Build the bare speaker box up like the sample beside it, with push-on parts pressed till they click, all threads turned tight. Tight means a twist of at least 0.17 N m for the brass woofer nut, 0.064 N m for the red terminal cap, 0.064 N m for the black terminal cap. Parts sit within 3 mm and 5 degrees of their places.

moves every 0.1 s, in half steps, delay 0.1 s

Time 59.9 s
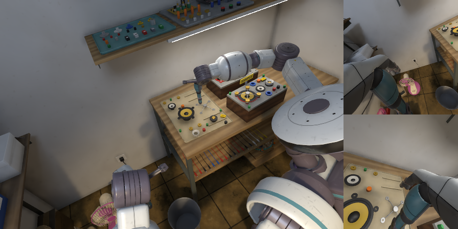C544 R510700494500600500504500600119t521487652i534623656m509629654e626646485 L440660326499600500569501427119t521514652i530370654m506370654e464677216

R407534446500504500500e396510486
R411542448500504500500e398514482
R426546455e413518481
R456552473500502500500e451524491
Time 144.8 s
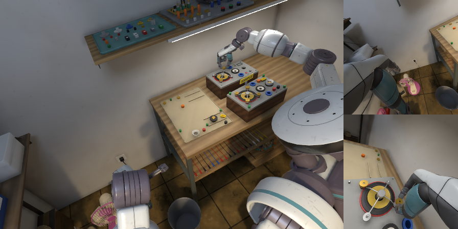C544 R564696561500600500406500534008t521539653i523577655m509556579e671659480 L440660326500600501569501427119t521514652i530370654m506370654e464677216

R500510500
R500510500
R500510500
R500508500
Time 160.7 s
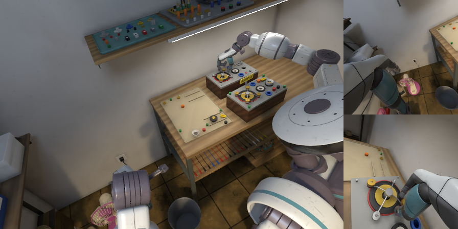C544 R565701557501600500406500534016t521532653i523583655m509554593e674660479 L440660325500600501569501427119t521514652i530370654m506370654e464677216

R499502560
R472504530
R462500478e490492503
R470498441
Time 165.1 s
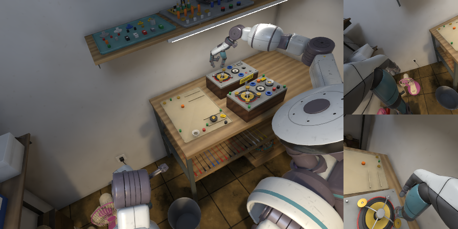C544 R549689557500600499405500532018t521531653i523585655m509554593e663643480 L440660325499600500569501427119t521514652i530370654m506370654e464677216

R402510469500496500500
R403512471
R403516471501498502500
R403520471501496502500e431496507
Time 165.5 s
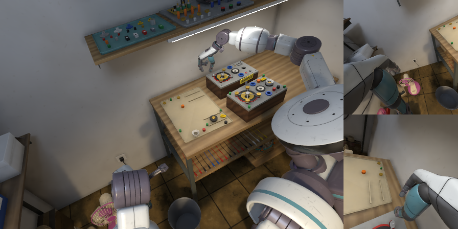C544 R528691550501600499405501530018t521531653i523585655m509554593e649640483 L440660325499600500569501427119t521514652i530370654m506370654e464677216

R404524473500496500500e429498504
R404524473500496500500e424500503
R404528473501496502500e427504501
R406532472501496502500e424508500
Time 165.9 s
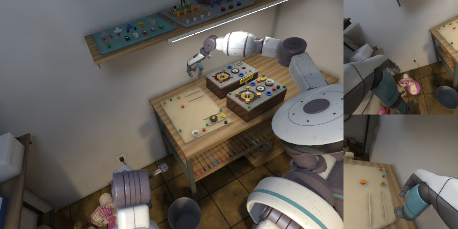C544 R507696544501600499404501527018t521531653i523585655m509554593e633640484 L440661326500600500569501427119t521514652i530370654m506370654e464677216

R407532473e420508498
R409538472500498500500
R411544472500496500500
R417552476501496502500
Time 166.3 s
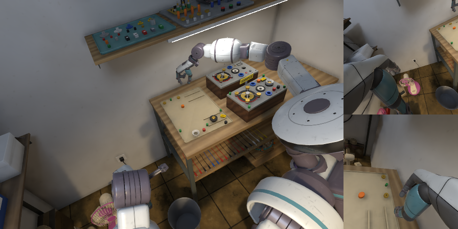C544 R488704538501600499403501525018t521531653i523585655m509554593e616642483 L440660326499600500569501427119t521514652i530370654m506370654e464677216

R436566482e442532495
R456574487e462530495
R479566495e480530500
R494550499e492526503
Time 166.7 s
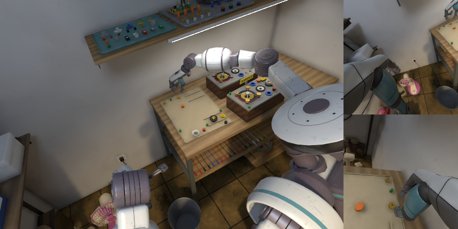C544 R475718534501600499403501523018t521531653i523585655m509554593e602649482 L440661326500600500569501427119t521514652i530370654m506370654e464677216

R503526500e502514503
R502508499e503500500
hold
hold
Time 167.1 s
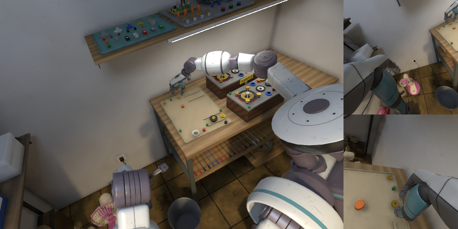C544 R475723535500600499403500523018t521531653i523585655m509554593e602652482 L440660326500600501569501427119t521514652i530370654m506370654e464677216

R498514497500498500500
R498526494
R499530496
R500522500
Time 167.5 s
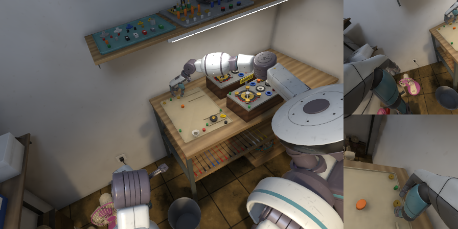C544 R475726534500600499403500522018t521531653i523585655m509554593e601653482 L440660326500600501569501427119t521514652i530370654m506370654e464677216

R500516500
R500512500
hold
hold
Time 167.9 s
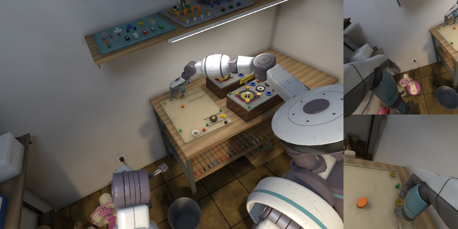C544 R475729534500600499403500523018t521531653i523585655m509554593e601655482 L440660326500600501569501427119t521514652i530370654m506370654e464677216

Rt500502500i500498500
Rt500506500i500495500
hold
Rt500505500i501495500
Rt500504500i501495500
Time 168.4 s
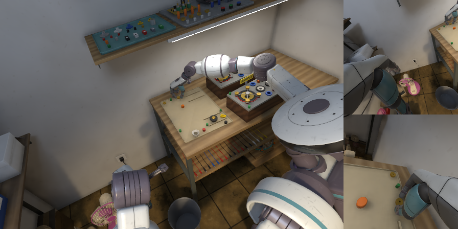C544 R475729534500600499403500523011t522536653i523581655m509554593e601656482 L440660326500600501569501427119t521514652i530370654m506370654e464677216

Rt500504500i501495500
Rt500500499i500499500
Rt500504499i500496499m500500499
Rt501507498i501493498m500499496
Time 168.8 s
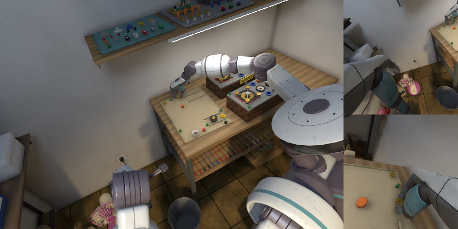C544 R475729534500600500403500523009t521537653i524579655m509554593e601656482 L440660326500600501569501427119t521514652i530370654m506370654e464677216

hold
Rt501507498i501493498m500500496
R500496500m500500496
R500488500m500500496
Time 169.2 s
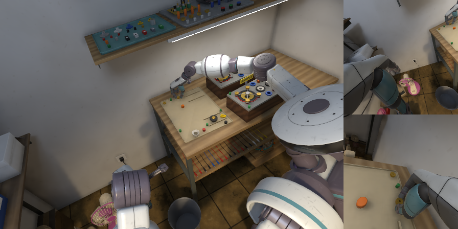C544 R475729534500600499403500523007t521538653i524577655m509554588e601656482 L440660326500600501569501427119t521514652i530370654m506370654e464677216

R500480500m500500496
R500476500
R500472500t501507499m500500496
R500470500e500478497
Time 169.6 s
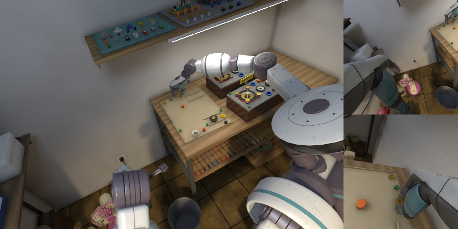C544 R475725534500600500403500523007t521538653i524577655m509554584e602654482 L440660326500600501569501427119t521514652i530370654m506370654e464677216

R500480500m500500496
hold
Rm500501498
R500500500
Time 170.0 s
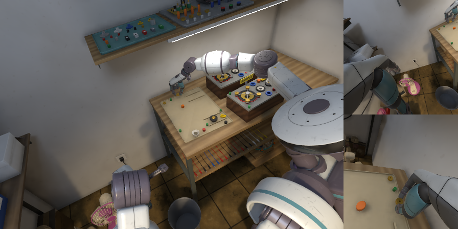C544 R475722534500600500403500523007t521538653i524577655m509554580e602651482 L440660325500600501569501427119t521514652i530370654m506370654e464677216

R502496499m500502499
R513478501500506500500
R527458500500514500500
R548446502500524500500
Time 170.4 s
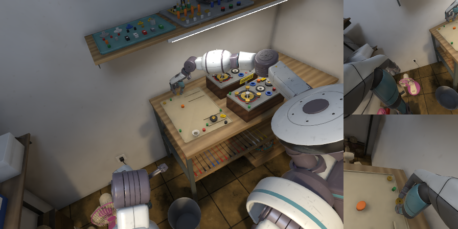C544 R476719534500600499403500526008t521538653i524577655m509556579e603650482 L440661326500600501569501427119t521514652i530370654m506370654e464677216

R566448502500532500500
R575452505500536500500e574430496
R575458505499536498500e573446495
R574462504499536498500e574478501
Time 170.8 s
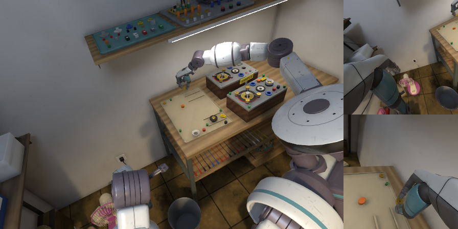C544 R490709535500600500412500547008t521538653i524577655m509556578e617638482 L440660326500600501569501427119t521514652i530370654m506370654e464677216

R574468504499536498500e578500503
R573468506500536500500e572498500
R575470505500536500500e566502499
R574470504499536498500e560506499
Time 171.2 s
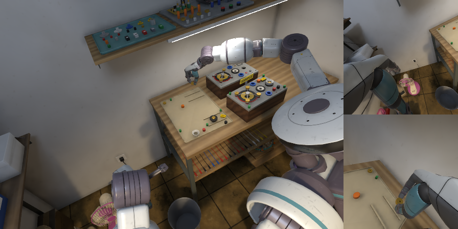C544 R506702536499600500427500569008t521538653i524577655m509556578e633635482 L440660326500600501569501427119t521514652i530370654m506370654e464678216

R575472505499536498500e560514499
R573474506499538498500e554508496
R575476505499538498500
R574476504499536498500t503507498e544508496
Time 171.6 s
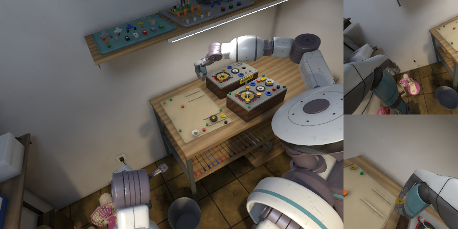C544 R522696537499600500449500586008t521538653i524577655m509556578e646637482 L440660326500600501569501427119t521514652i530370654m506370654e464677216

R574478504499536498500e542516497
R575482505499536498500e538510495
R573486506500536497500e535510494
R572484505500536497500e532520497
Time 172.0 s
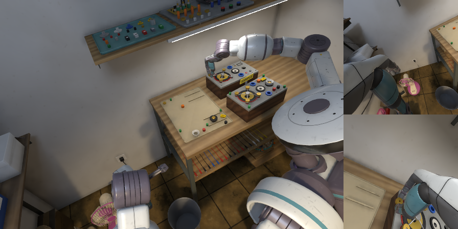C544 R538691538498600500473500596008t522538653i524578655m509556578e657639481 L440661326500600501569501427119t521514652i530370654m506370654e464678216

R574486504498536497500e531514495
R575490505498538497500e531506492
R574490504499536498500e531508492
R574496504499536498500e531524495
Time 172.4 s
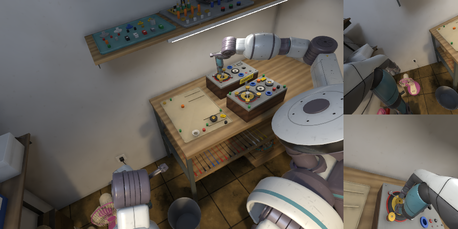C544 R554688539499600500500500600008t522538653i524578655m509556578e665641479 L440660326500600501569501427119t521514652i530370654m506370654e464677216

R575500505498536497500
R573512506498536497500
R565524505499534498500
R543538501499522498500t500507498
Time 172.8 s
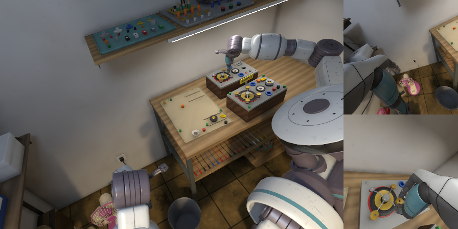C544 R569689540499600500527500596008t523538653i524578655m509556578e672646478 L440660326500600501569501427119t521514652i530370654m506370654e464677216

R520542500498510497500
R506528501
hold
hold
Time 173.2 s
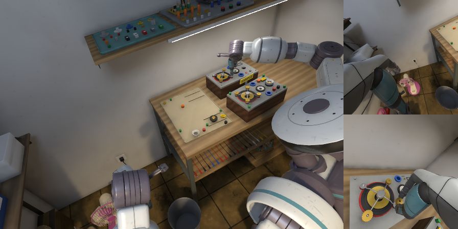C544 R574695541500600500534500594008t521539653i524578655m509556578e674649477 L440660326500600501569501427119t521514652i530370654m506370654e464677216

hold
R499504498t502508498i501492498
R499510498503500500500t502509498i501491498
R499512498
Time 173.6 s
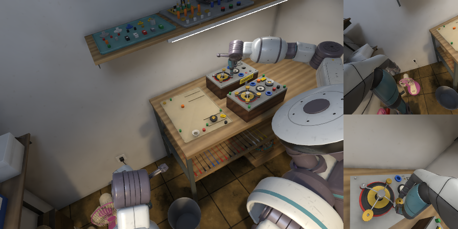C544 R574696540500600500534500594008t521539653i524577655m509556578e674649478 L440660326500600501569501427119t521514652i530370654m506370654e464677216

R502508499
R500508500e502496499
R500510500
R499510498
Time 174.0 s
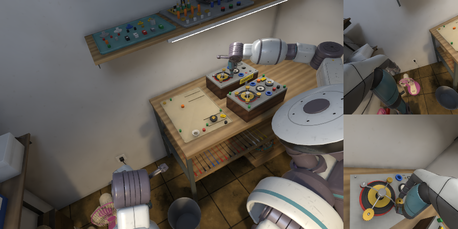C544 R574698540500600501534499594007t522539653i523577655m509556578e675649477 L440660326500600501569501427119t521514652i530370654m506370654e464677216

R500510500
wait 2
Rt501506499i501493498
Rt500502500i500498500
Rt500499500i500501500
hold
Rt500499500i500501500
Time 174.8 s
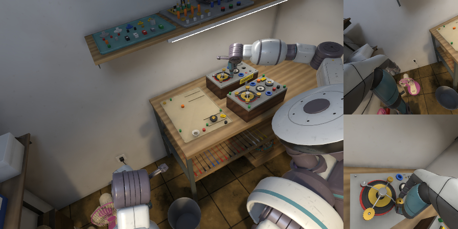C544 R574699540500600501534499594008t521538653i523579655m509556578e675649477 L440660326500600501569501427119t521514652i530370654m506370654e464677216

R500502500t500499500
Rt500497500i499503500
Rt500496500i499504500
Rm500500501
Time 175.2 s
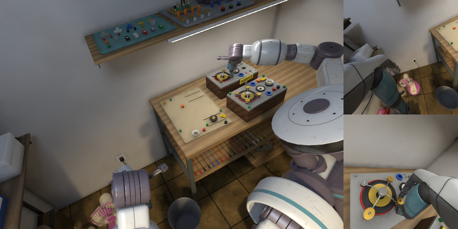C544 R574700540500600501534499594011t521537653i523580655m509556578e675649477 L440660326500600501569501427119t521514652i530370654m506370654e464677216

Rm500499506
Rm500500507
Rt500499500i500500499m500500507
R502500496m500501505
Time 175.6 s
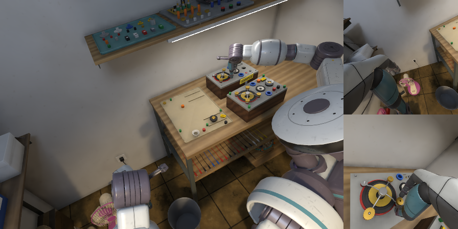C544 R574700540500600501534499594015t521534653i523584655m509555583e675649477 L440660326500600501569501427119t521514652i530370654m506370654e464677216

R514504485m500500503
R525506477497500500500m500500503
R526504499m499500503
R515502528
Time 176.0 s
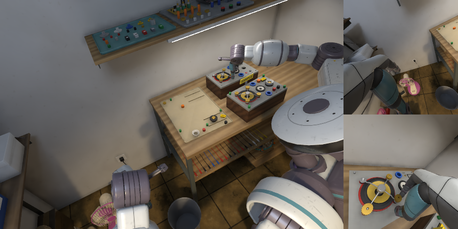C544 R576700538500600500534500594016t521533653i523584655m509555588e678650476 L440661326500600501569501427119t521514652i530370654m506370654e464677216

R475502540m500500502e467486512
R441502530m500500502
R443498499
R470500472t504505500m500499502
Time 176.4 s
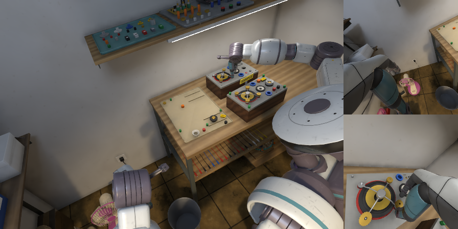C544 R573701543500600499533501594020t518529653i523584655m509555591e673649478 L440660326499600500569501427119t521514652i530370654m506370654e464677216

R524500461t501502500
R562498470
R559500500
R527500527500500500500i500496500
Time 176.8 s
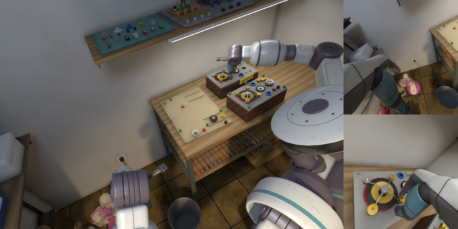C544 R575700538500600500534500594017t521533653i523587655m509554593e676650477 L440661326500600501569501427119t521514652i530370654m506370654e464677216

R475500540e467486512
R439502531i500499500e441478520
R443500499t502500500
R472500471t504504500
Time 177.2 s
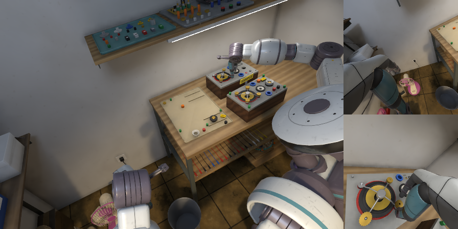C544 R573700543500600500533500594020t518529654i523583655m509554593e673649478 L440660326499600501569501427119t521514652i530370654m506370654e464677216

R524500461
R562498470t500501500
R559500500
R528500529
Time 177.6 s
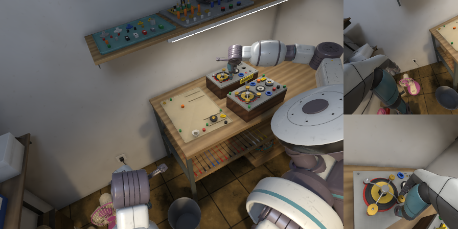C544 R575700538500600501534499594017t522533654i523587655m509554593e676650477 L440661326500600501569501427119t521514652i530370654m506370654e464677216

R475500540e467484512
R438502530
R442500498
R473502473t504504499
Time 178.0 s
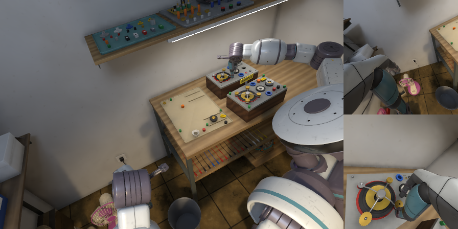C544 R573700543500600500533500594020t518529654i523583655m509554593e673649478 L440660326499600501569501427119t521514652i530370654m506370654e464677216

R524498461
R562498470
R559500500
R528500529t499500500
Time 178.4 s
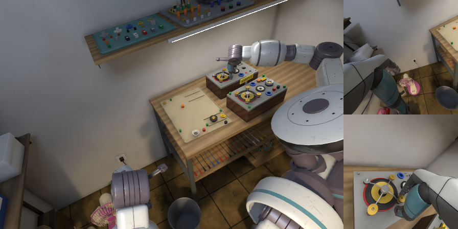C544 R575700538500600501533499594017t522533653i523587655m509554593e676650477 L440661326500600501569501427119t521514652i530370654m506370654e464677216

R475500540e467486512
R436502531
R440500499
R472500471t504505500
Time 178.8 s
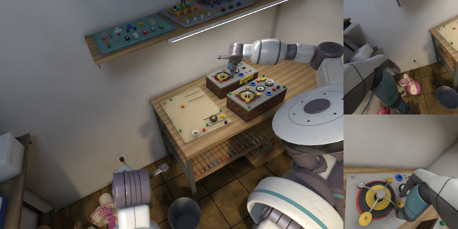C544 R573700543500600500533500594020t518529653i523583655m509554593e673649478 L440660326499600501569501427119t521514652i530370654m506370654e464677216

R525500460t502501500
R562498470t501500500
R560500501e550510481
R528500529e517498493
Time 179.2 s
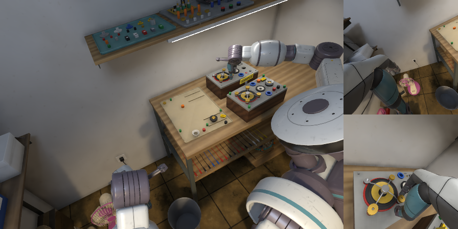C544 R575700538500600501533499594017t522533653i523587655m509554593e676650477 L440661326500600501569501427119t521514652i530370654m506370654e464677216

R475500540e467486512
R438502530
R443500499
R473500473t503505500
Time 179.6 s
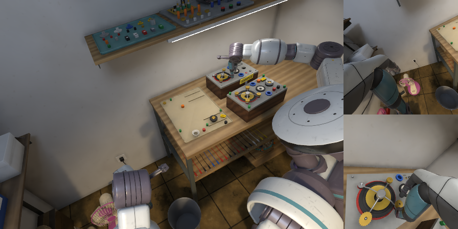C544 R573700543500600500533500594020t519529653i523583655m509554593e673649478 L440660325500600501569501427119t521514652i530370654m506370654e464677216

R524500461t501502500
R561498469
R559500500
R534500527e523504491
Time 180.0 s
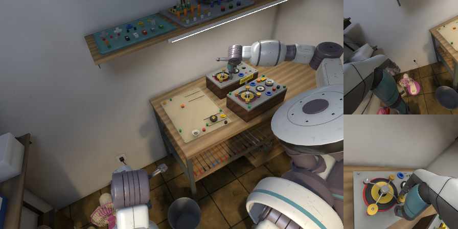C544 R575700538500600501534499594017t522533653i523587655m509554593e676650477 L440661326500600501569501427119t521514652i530370654m506370654e464677216

R510502527e502496499
hold
hold
R502498499
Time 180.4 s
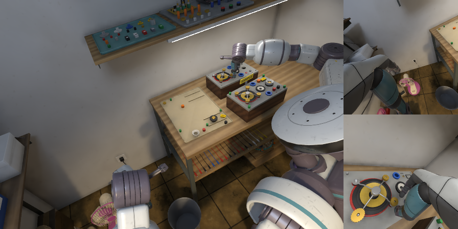C544 R579701542500600500533500594015t522533653i523583655m509554593e679651476 L440661326500600501569501427119t521514652i530370654m506370654e464677216

hold
hold
R465500513
R435500519
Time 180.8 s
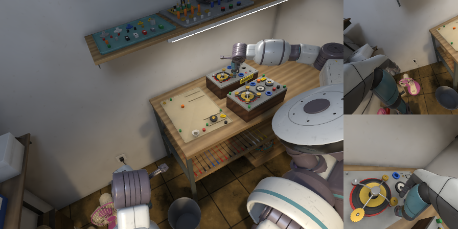C544 R579700541500600500534500594015t522533653i523583655m509554593e679651476 L440660326500600501569501427119t521514652i530370654m506370654e464677216

R438500500t501500500
R470502472t503504500e483490504
R524500461e529500489
R562498470e563510477
